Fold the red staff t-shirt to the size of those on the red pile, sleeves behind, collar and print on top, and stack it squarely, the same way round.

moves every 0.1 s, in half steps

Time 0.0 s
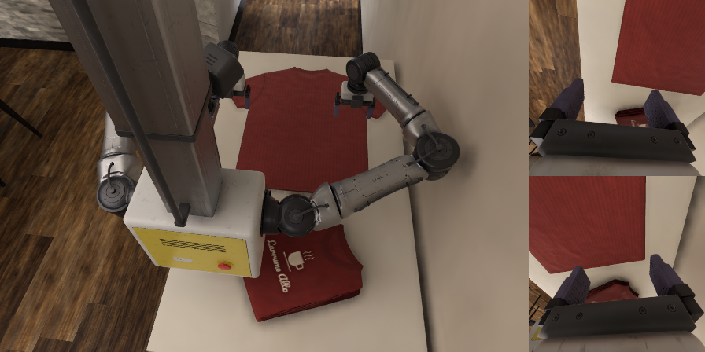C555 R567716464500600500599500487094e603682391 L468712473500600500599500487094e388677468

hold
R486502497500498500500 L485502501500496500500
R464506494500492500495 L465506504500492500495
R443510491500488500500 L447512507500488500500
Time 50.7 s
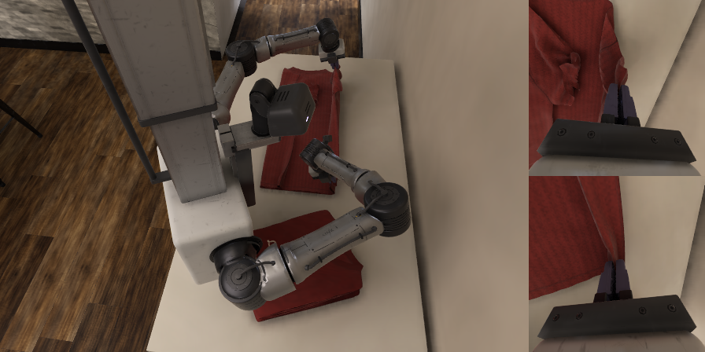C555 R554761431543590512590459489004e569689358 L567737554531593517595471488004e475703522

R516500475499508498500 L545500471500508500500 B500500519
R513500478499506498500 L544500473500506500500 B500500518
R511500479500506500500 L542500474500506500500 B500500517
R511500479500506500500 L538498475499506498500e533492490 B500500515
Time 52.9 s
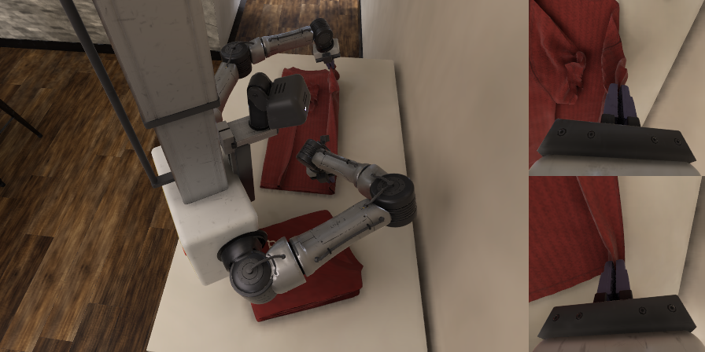C555 R553761431546588512589455489003e573688363 L563738555534593516594467491004e470703520

R489500500498502490500 L467508503493496492500
R489500500498502490500 L465512504493494492500
R485504501498500488500 L459516504490494491500
R484508502498500488500 L455522506490494489500
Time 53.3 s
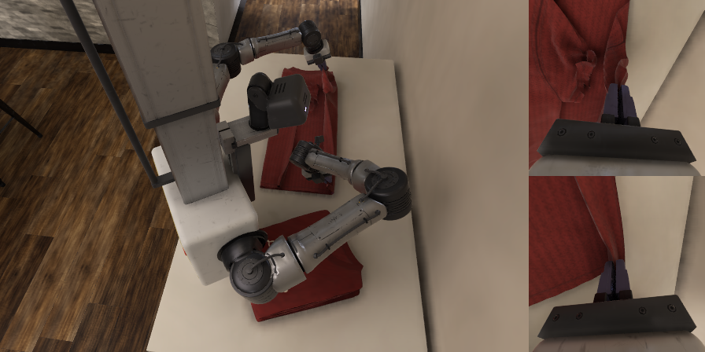C555 R550762431554584510584447489003e571688368 L554741555540591511591460498004e460706522

R484510502498500488500 L453528506491492488500
R484510502500500487500 L455530506491492488500
R487510500499500485500 L460534506490492489500
R487512500497500486500 L462536506490494489500
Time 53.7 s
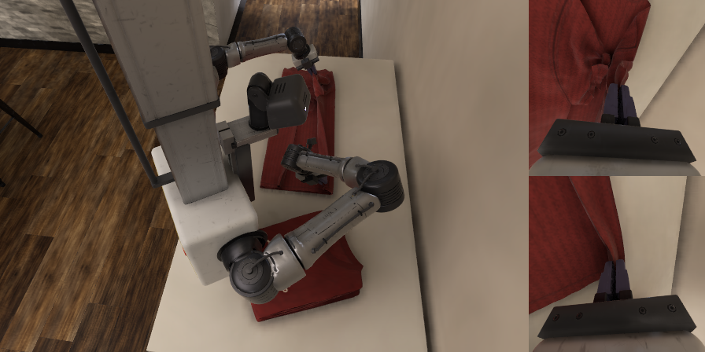C555 R547764431562578509579439489003e568688374 L545748557547588508588452506004e448709524

R488512502497500486500 L466538506489494487500
R490514502498500488500 L470538505489494487500
R492514501500500487500 L474540503490494489500
R494514500500500487500 L477540502490494489500
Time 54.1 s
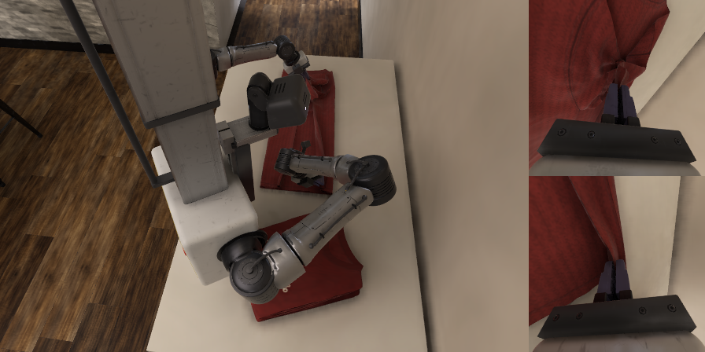C555 R545767432569572509573432490003e564690379 L538756558555584503583445514004e439712524

R494514500498500488500 L484540502489494487500
R494514502498500488500 L488540502491494488500
R496512501498500488500 L490538502492496490500
R498512501498500490500 L494534500492496490500
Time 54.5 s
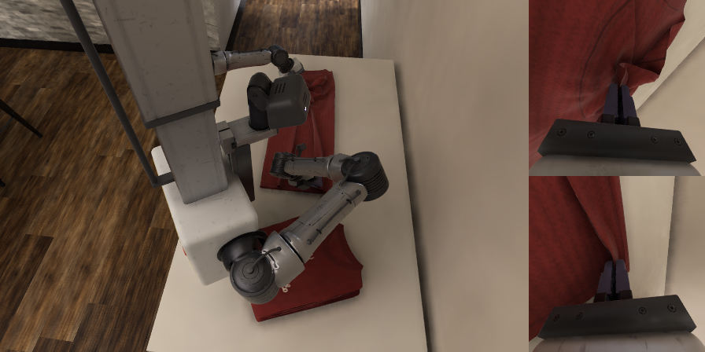C555 R543770432574566508567426491003e560692384 L536765558562579500577440521004e435714523

R500510500499500492500 L498530501492496490500
R499508498499500492500 L498526501493498492500
R500504500 L500514500496498495500
hold
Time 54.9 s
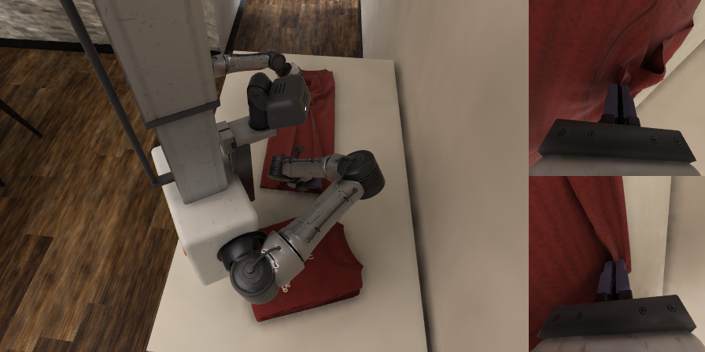C555 R543771432577563507564423491003e559694386 L535769558565576498574437525004e434716523

L500500500
hold
hold
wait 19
R500500500500500500510 L500500500500500500505
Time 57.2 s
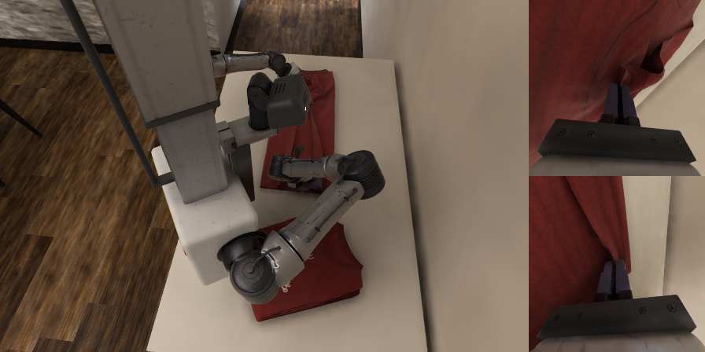C555 R543771432577563507564423491003e559694386 L535769558565576498574437525004e434716523

R500500500500500500506
hold
hold
R500500500500500500495
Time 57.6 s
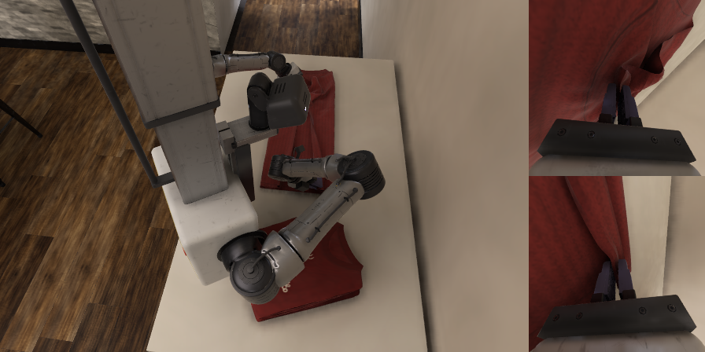C555 R543771432577563507564423491007e559694386 L535769558565576498574437525008e434716523

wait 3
R500498500500500500510 L500498500500500500509
hold
R500496500500500500517 L500498500500500500517
L500498500
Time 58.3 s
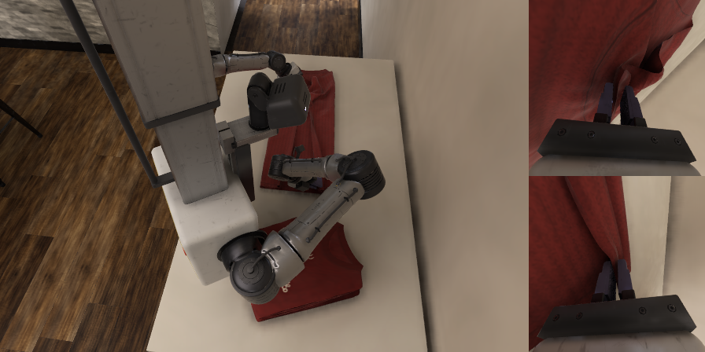C555 R543771432577563507564424491012e559694386 L535769558565576498574437525021e434716523

R497496499500500500516 L500496500500500500508
R496496499 L498496501
R494496502500500500503 L496496499500500500504
R494494502e490492508 L494496500
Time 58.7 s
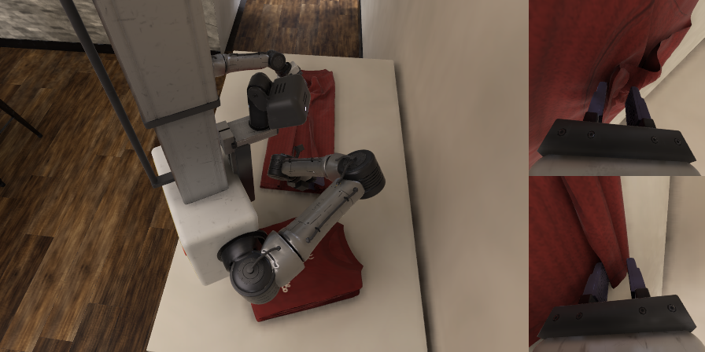C555 R543770432577563507564423492031e558693386 L535768558565576498574437525032e433716523

R490492502499502503503 L490494502501502502500
R485492501498502507500 L484492504502504506500
R482490502500502511503 L478490504505504509505
R477488502500502513500 L474488503506504511500
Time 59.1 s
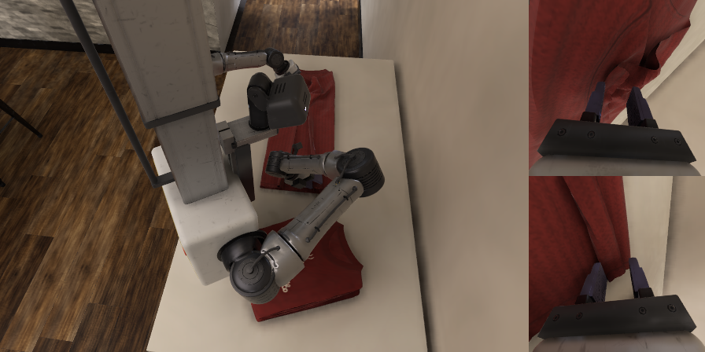C555 R540768432574567506567426491037e558692387 L532766559563578498576439522038e431714523

R475486503500502513500 L471486502506506511503
R477484502500502513500 L472484504505506509500
R482482502499500515505 L476482504504506511500
R488484502498498518500 L484480502505508513500
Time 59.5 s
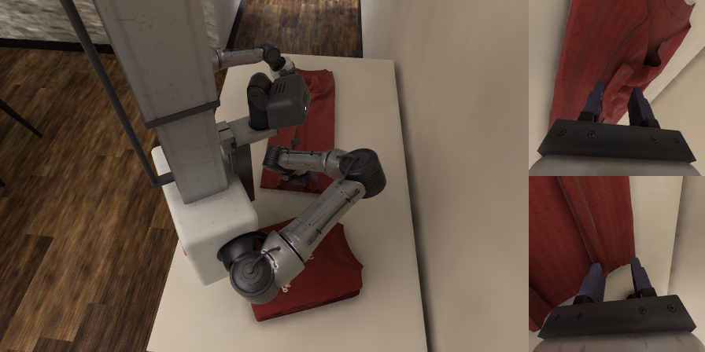C555 R535765433567574505574434490042e559691385 L526763559556583499582445516041e428712522

R494484500496494523500 L490480495506514517504
R497486499494490530500 L491480488506518523500e517486505
R499486498493488534504 L491478482506522528500
R502486499493486534500 L491476476507522530500
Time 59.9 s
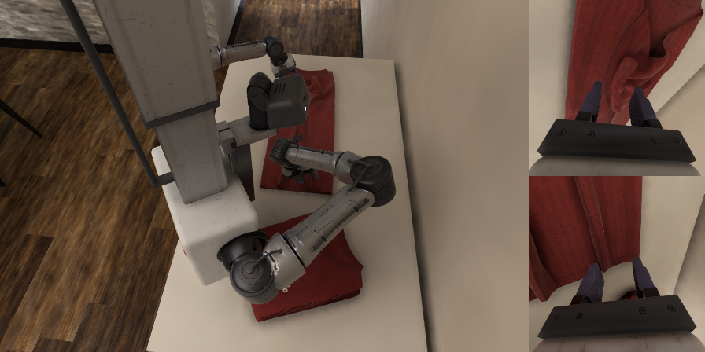C555 R534762433550587506587450498046e565690377 L523758557542591497591458503045e431710523

R504484499492486535500 L488476468507522530504
R506484498492486535500 L486472461508522529500
R508484497492486535504 L486470456508522529500
R511484496493486534500 L487468452506522528500
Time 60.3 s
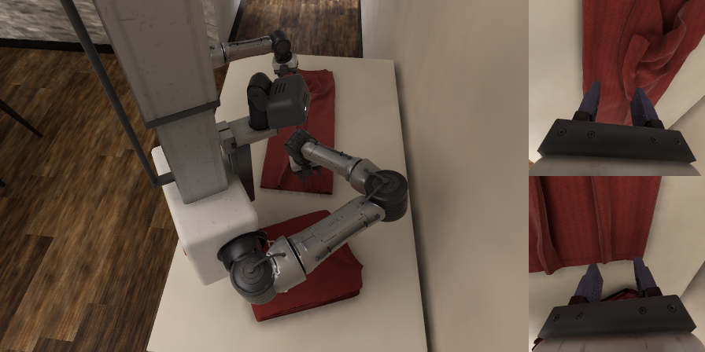C555 R535758432525597504596475510050e572693368 L520752549521598497597479486049e434708523

R518482496493486534500 L487468447506522528504
R519480495492486535500 L486466443507522530500
R518484496493488526500 L490472455504518524500
R509492497498494511500 L496486478
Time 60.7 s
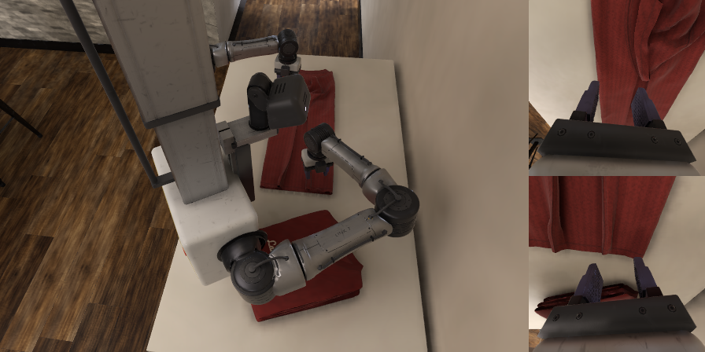C555 R538754431503600500598497520050e576697360 L518746539503600500596497471053e437706524

hold
R496502501
L500502500500500500500
B499498505
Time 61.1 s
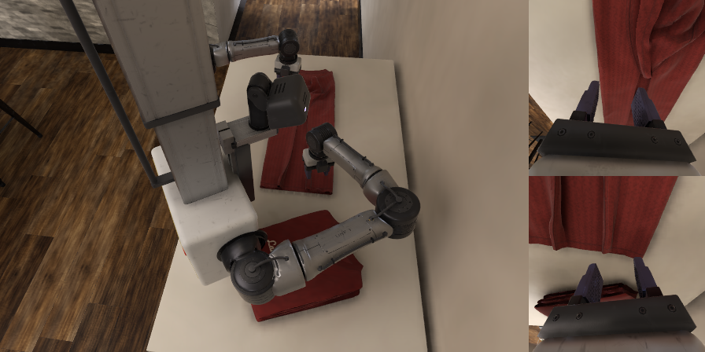C555 R539754431500600500598500521050e577697360 L518745538500600500595500469053e437706524

L500500500 B495492519
B490484537
B486478551
B484476557
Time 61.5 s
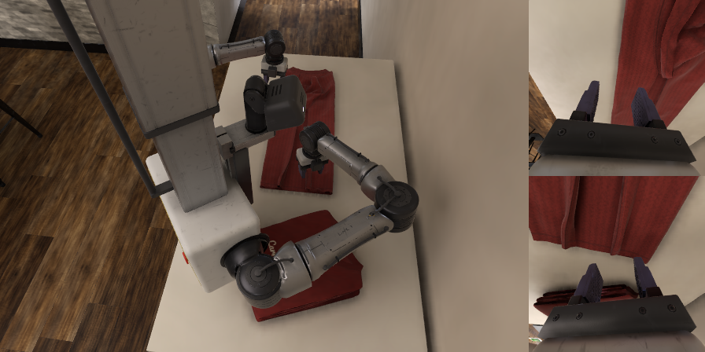C555 R534754432500600500596500529050e576697364 L505745537500600500597500477053e422706514

B484479554
B487484542
B493492522
hold
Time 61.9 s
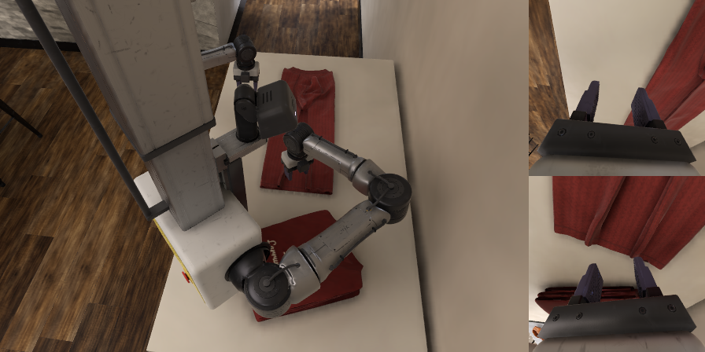C555 R521754431500600500591500542050e574697370 L477745530500600500600500491053e402706500

hold
hold
hold
hold
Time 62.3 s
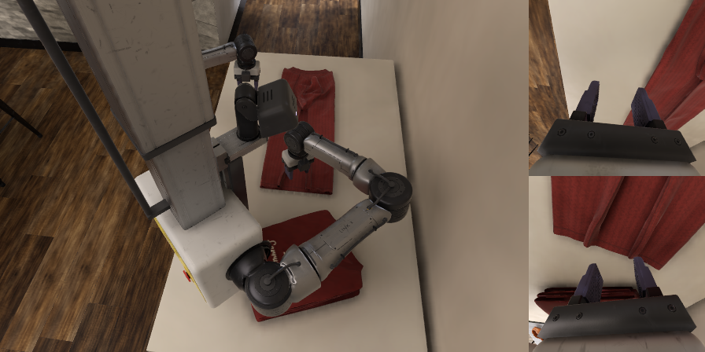C555 R522754432500600500591500542050e574697370 L478745531500600500600500491053e403706500

hold
hold
hold
hold
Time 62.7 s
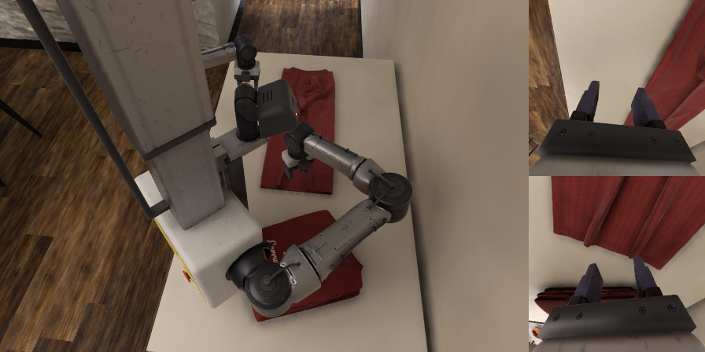C555 R522754432500600500591500542050e574697370 L478745531500600500600500491053e403706500

R502500499 L501500496500502500500
R510500498500496500500 L504502477500508500500
R519500499500490500500 L509504456500516500500
R523502498500488500500 L513506442500520500500
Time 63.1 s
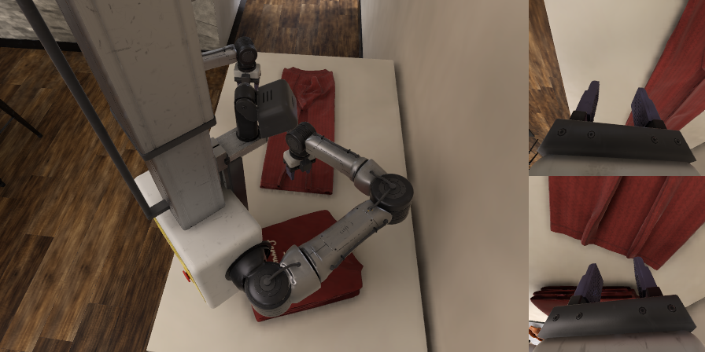C555 R524754432500600500589500545050e575697369 L479745527500600500599500485053e402706500

R525502497500488500503 L515508437500524500500
R527502499500486500500 L516508432500526500500
R530502500500484500500 L517510430498528501500
R531504497500484500500 L516510426498530501500
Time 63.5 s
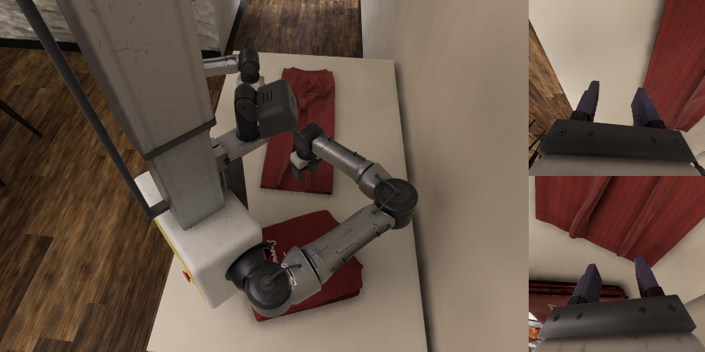C555 R529754432500600500585500553053e577698366 L482747514500600501595500469053e402707500

R531504497500482500500 L517510424500530500500
R529504498500482500500 L517512424500532500500
R530506500500482500500 L517512424498534501500
R530508500500482500500 L517512424498534501500e524500506
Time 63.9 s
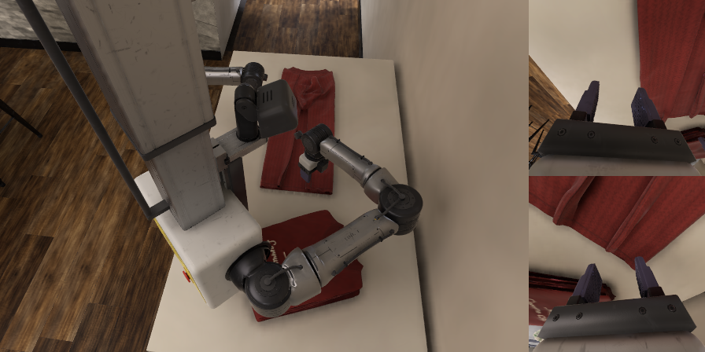C555 R535755431500600500577500564053e580699363 L486750498500600500585501447053e405708501

R527508499500480500500 L517514424499536498500
R527508499500480500500 L516514426499536498500
R525508499500480500500 L514516427498536501500
R522508501500480500500 L514516429498538501500
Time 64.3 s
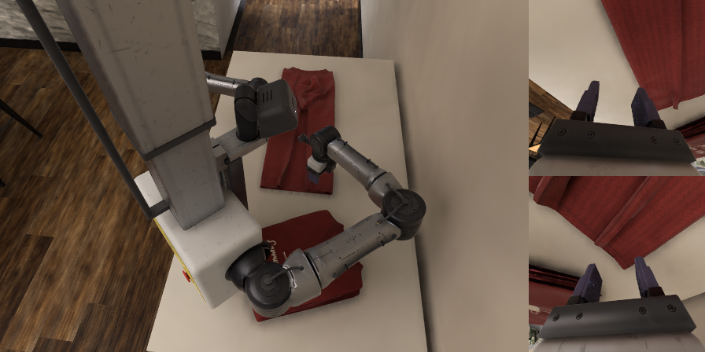C555 R542757431499600500565500576053e581701360 L489753479500600500565500424053e411709502

R519510499501478497500 L514516433500538500500
R517510500502478499500 L511516438500538500500
R513510502500480500500 L510518439500536500500
R511510502500480500500 L509518443500534500500e540504505
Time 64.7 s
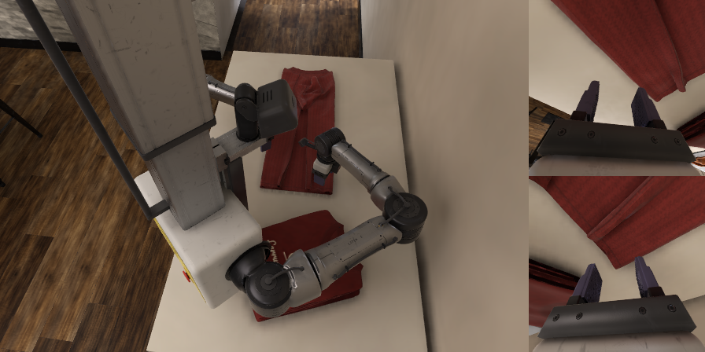C555 R545759431500600500554500584053e582702359 L492756467500600500545500410053e420712503

R509510501500480500500e500500500 L509518448500530500500e541506502
R507512502500482500500 L508518452498526501500
R505512502500482500500 L508518452498524501500
R504516501500482500500 L508520457500522500500
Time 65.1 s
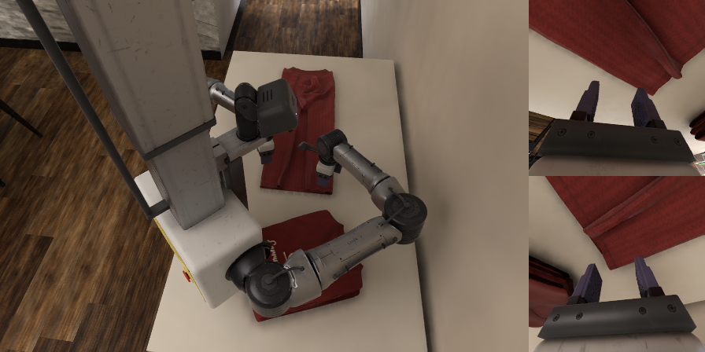C555 R547762432500600500541500591053e582703359 L494760456500600500524500403053e429714504

R504514501500482500500 L506518459500522500500
R504516501500484500500 L505518462500522500500
R504516501500484500500 L505518466500520500500
R504516501500486500500 L504518471500520500500
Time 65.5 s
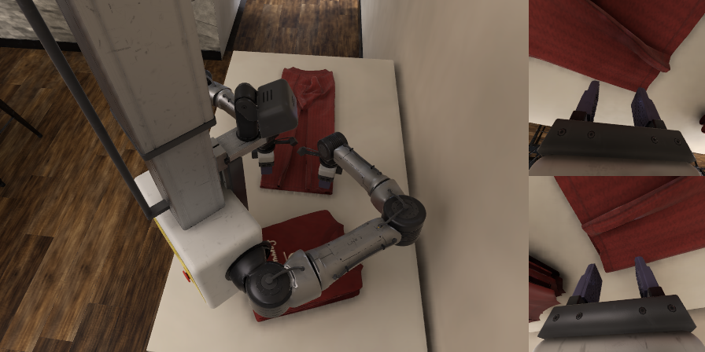C555 R548765432500600500529500596053e582705359 L495764447500600500508500400053e436718503

R503514501500486500500 L503518473500518500500
R501514502500486500500 L502518476500516500500
R501514502500488500500 L501516480500516500500
R501512502500488500500 L500514483500516500500
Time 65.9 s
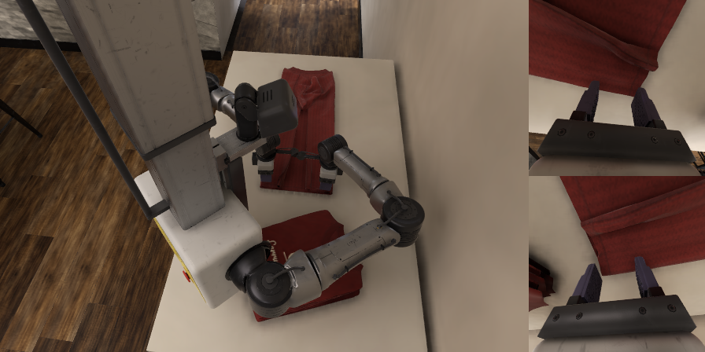C555 R549769432500600500518500598053e582707359 L496768441500600500493500400053e441721502

R501510502502490499500 L502512487500512500500
L502508493498506501500
R500502500500498500500 L499502498
hold
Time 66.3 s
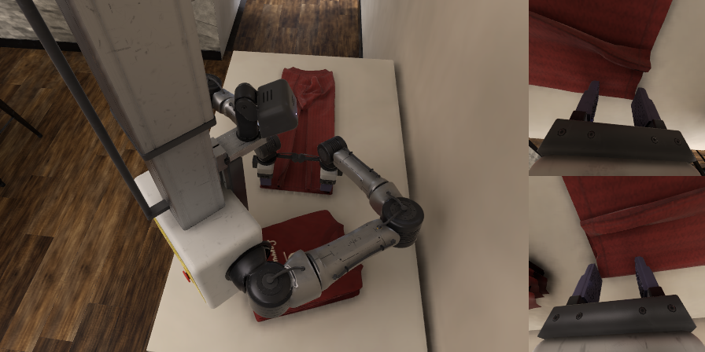C555 R549770432500600500513500599053e582708359 L496770439500600500487500401053e443722501

hold
R500502500
R503506501 L503506501
R501512504 L501512504
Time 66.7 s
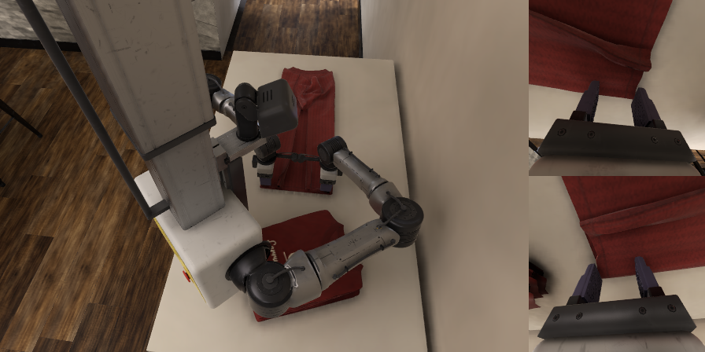C555 R549770432500600500513500599053e582709359 L496770439500600500487500401053e443722501

R502516506 L499516504
R500516506 L499516504
R499516504 L501516504
R501516504 L501514504
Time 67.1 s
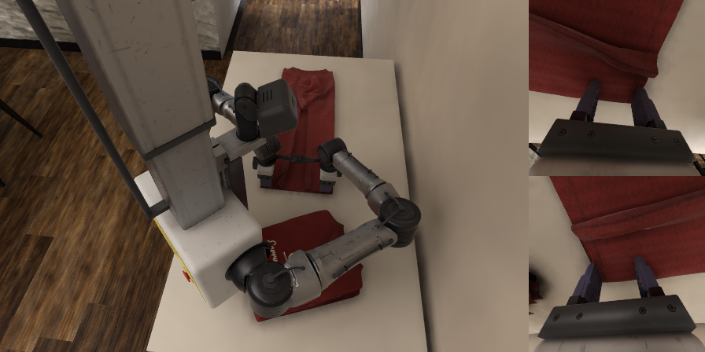C555 R549774433500600500513500599053e581711360 L496774440499600500487500401053e442724501

R501512504 L501510504
R501506502 L499508503
L498506501
hold
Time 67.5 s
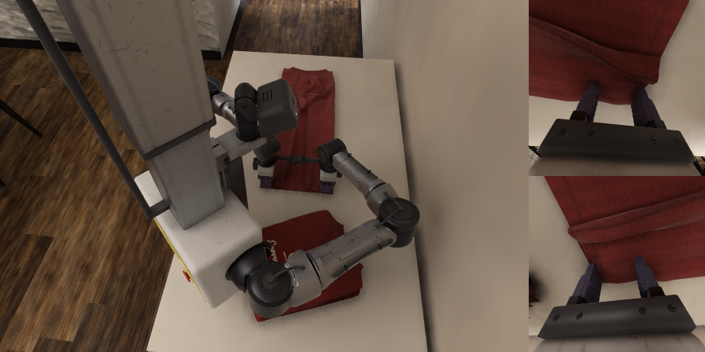C555 R549775434500600500513500599053e581712360 L496775441500600500487500401053e441725501

R499504498
R499506498 L500504500
hold
R499506498 L499504498
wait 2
R499506498
L500506500
hold
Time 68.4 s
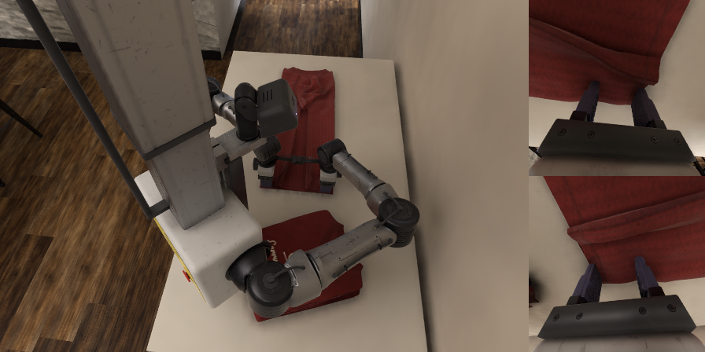C555 R549776434500600500513500599053e581712360 L496776441500600500487500401053e441725501

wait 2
L499504498
R499506498500500500492 L500504500502500499494
R500506500
R501506502500500500490 L499506503500500500490
R499506504 L499506504
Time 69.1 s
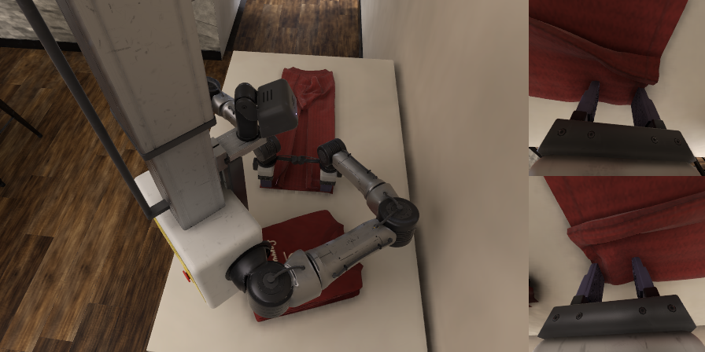C555 R550776434500600500513500599044e580712361 L496776441500600500487500401047e441725501

R499506504500500500490 L500504506500500500490
R499506504 L500506506500500500490
R499506504501502502490 L500506506500500500490
R499506504501502502490 L499506504500500500495
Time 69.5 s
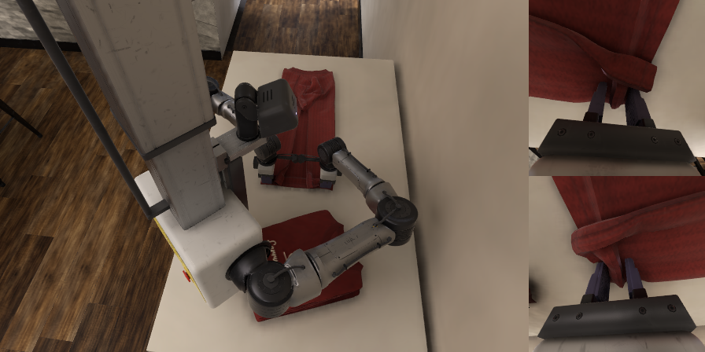C555 R550776436500600500513500599027e580712362 L497776442500600500487500401032e440724501

R499508504500500500495 L499506504501500502490
R499508504 L498506505
R499508504500500500493 L498506507500500500493
R499508504 L498504507
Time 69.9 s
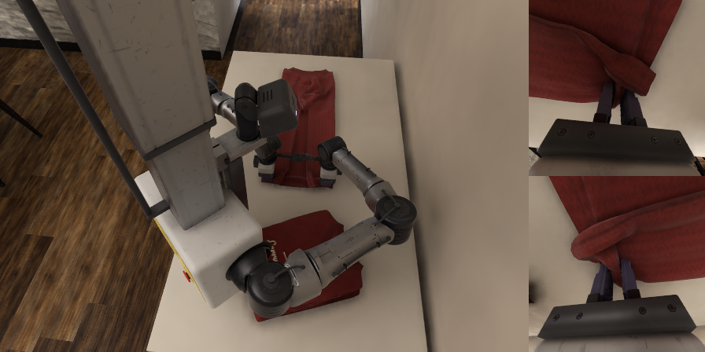C555 R550776437500600500513500599016e579712363 L497776444500600499487499401017e439724501

R499506504500500500493 L498506507500500500494
R500508506 L500506506
R500508506500500500496 L500504506503500501495
R499508504 L499506509
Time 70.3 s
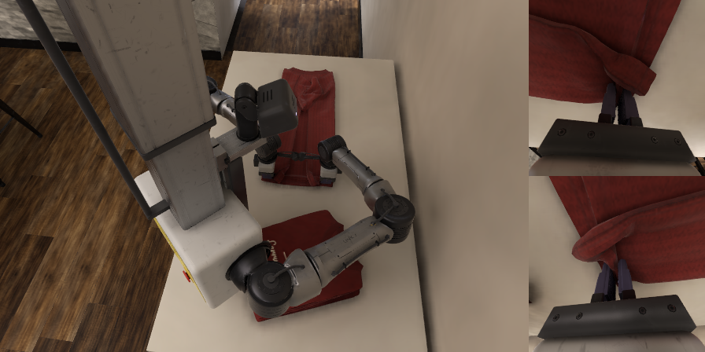C555 R550776438500600500513500599009e579712364 L497776445500600500486500401009e438724502

R499508504 L498506507
R498508507 L498504507
R498508507 L498504507
R499508504 L498506507
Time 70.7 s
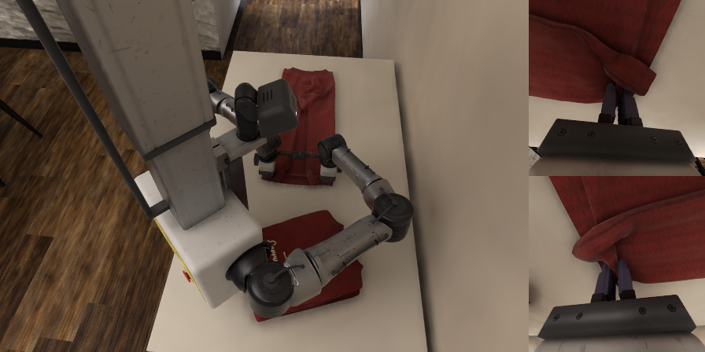C555 R550776440500600500513500599009e578712365 L497776446500600500486500401009e437723502

L499506504
hold
hold
L498504501
R498506501
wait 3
R499498498503500501500 L498496501
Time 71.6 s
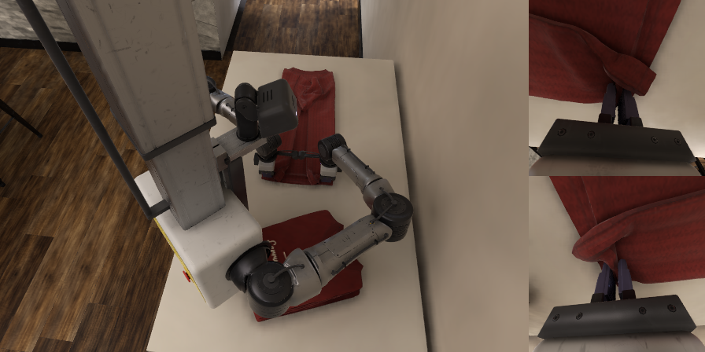C555 R550776440500600500513500599008e578713365 L497776446500600500486500401009e437723502

R499488498504500501500 L498486501504498501500
R499480498506500500500 L500478500506498500500
R501476497506498500500 L503474497506498498500
R503472497506498500500 L502472495506498500500
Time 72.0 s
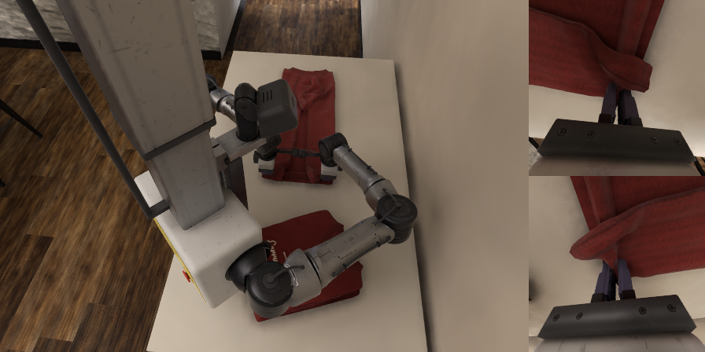C555 R550771439500600504512496599008e579711363 L497771446501600504488504401008e439722502

R501470497506498500500 L502470493506498500500
R501466496506500500500 L502468493506498500500
R502466493506500500500 L503466490506498500500
R504464492508498499500 L504464488508498499500
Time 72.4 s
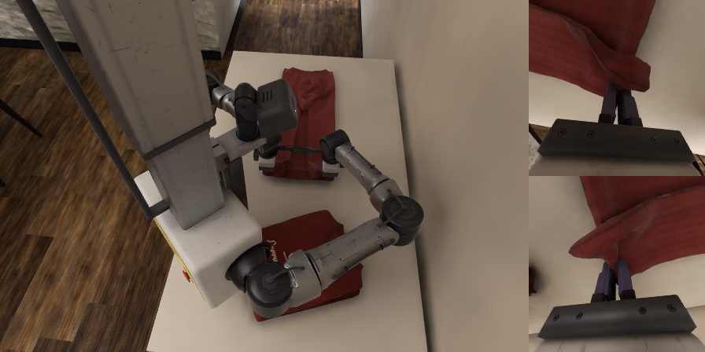C555 R551765438500600509512491599008e581707360 L497764445501600508489508401008e443718502

R504462492508498499500 L504462488508498499500
R505460490508498499500 L503460486508498499500
R504458488508496499500 L503458484509496501500
R506456487510496498500e512472470 L506456481511496500500e547452494
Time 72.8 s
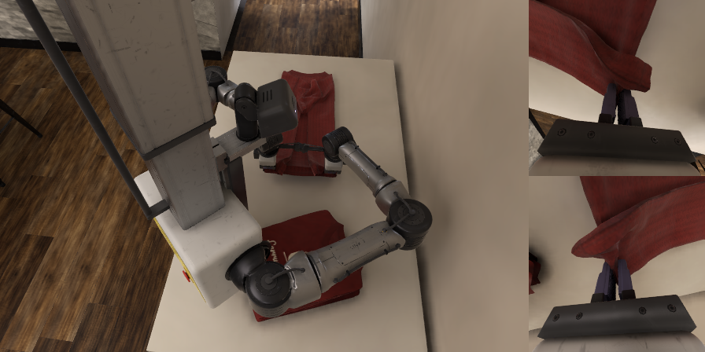C555 R551755436501599516509484598008e584703355 L498755441501599516492516402008e450714501

R509454484511496500500e506482483 L509454478513496500500e553434489
R512452481511496500500e513476461 L511452472513496500500e558418485
R513450476513496500500 L512452470510494498500e556420477
R514450476513496500500 L514450467510494498500e555416469
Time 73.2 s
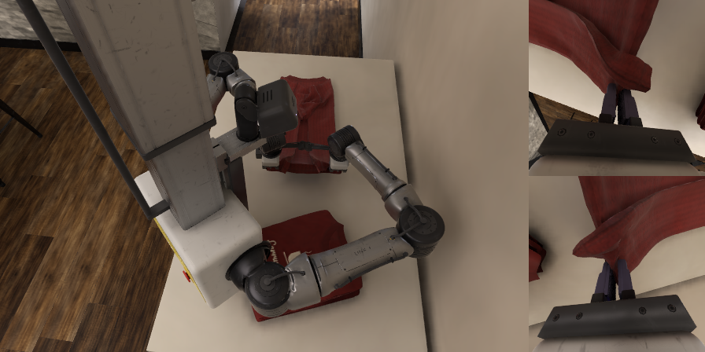C555 R554746432501597524506476597008e587698347 L500746436501597523495523403008e462698498

R514450476513494500500 L513448465511494500500e555416463
R514452476510494498500 L515450465511496500500e549412459
R514450476508496499500 L515452465511496500500e544418456
R514450476508494499500 L515452465509494501500
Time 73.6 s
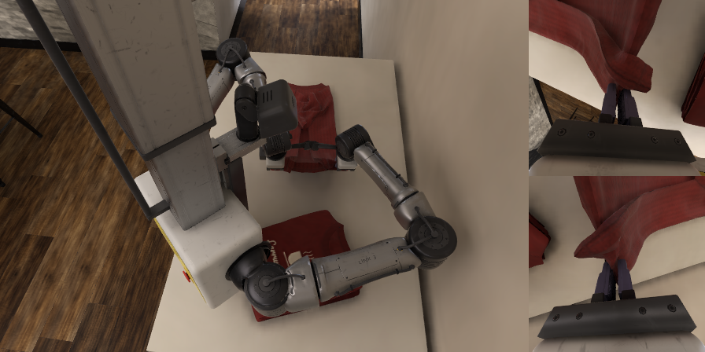C555 R557735427501595531502469595008e589693338 L503735428500595531498531405008e473679489

R516452475506494500500 L515450465506494500500
R516452475506494500500 L517452464504494501500e524434455
R516454473507494502500 L517454464504494501500e518426451
R514456474504494501500 L516454462506494500500
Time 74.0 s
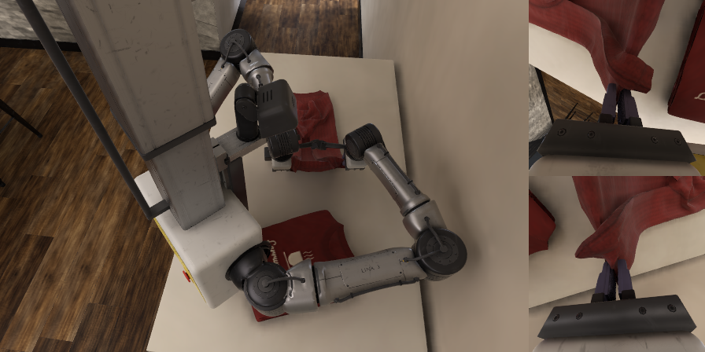C555 R561723421498593537498463593008e590690329 L507723420498593536503536407008e479666479

R514456474504494501500 L514456463506494500500
R514458476504494501500 L515460465504494501500
R514462476504496501500 L513462465504494499500
R512464474504496501500 L513464465e508456457
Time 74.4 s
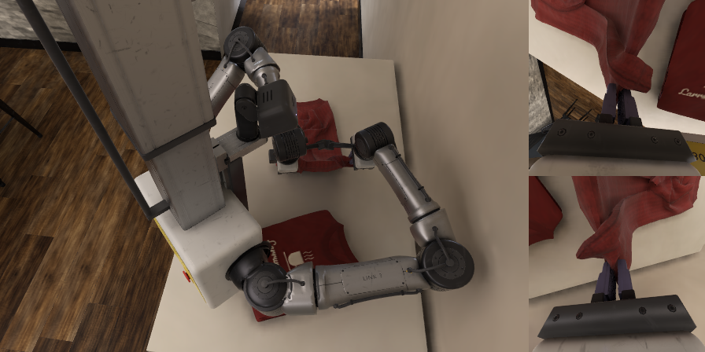C555 R564714415497592539494460592008e591688322 L510714412497592539507539408008e484658470

R512466474 L512466468503496501500e500446453
R513468476502496499500 L512468468503496501500e501456457
R511470477502496499500 L512470470502496499500
R509472478503496501500 L511472472502496499500
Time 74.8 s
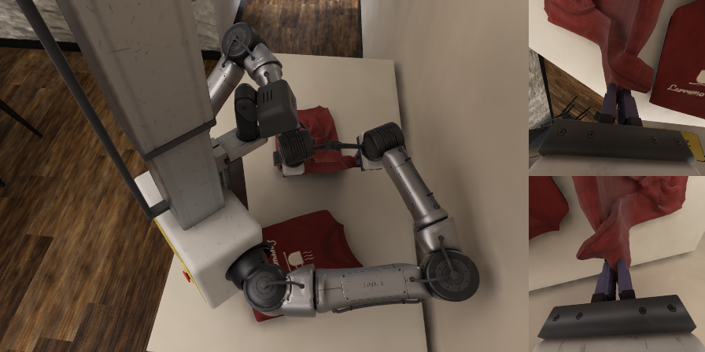C555 R566708410496591541492459591008e590686316 L513707405496591540509541409008e484649461

R509474478503496501500 L509474473502496499500
R510476479 L509476473
R508478482500496500500 L508478476503498501500
R506480483502496499500 L507480478503496501500e502480471
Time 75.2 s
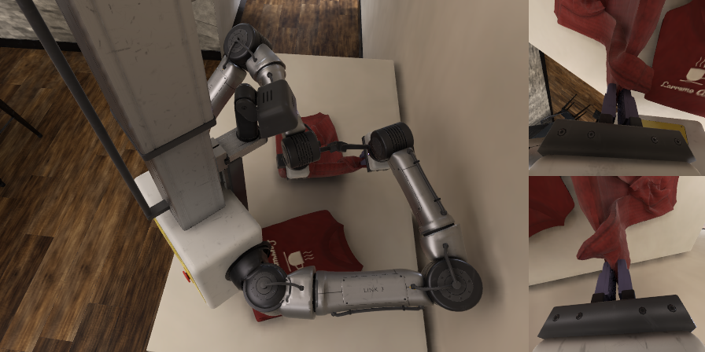C555 R568703406494591541489458590008e590685311 L515702400494591542511542410008e486646455

R507484485 L506484481e496476472
R503492490 L504492488e496484482
hold
hold
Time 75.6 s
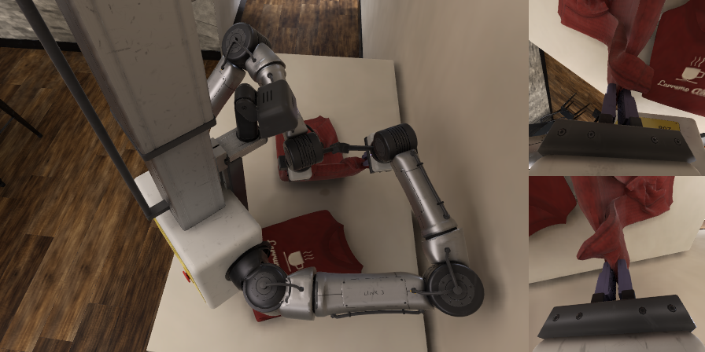C555 R568701404495591542489458590008e590685309 L515701397494591542512542410008e486643452

hold
hold
hold
hold
hold
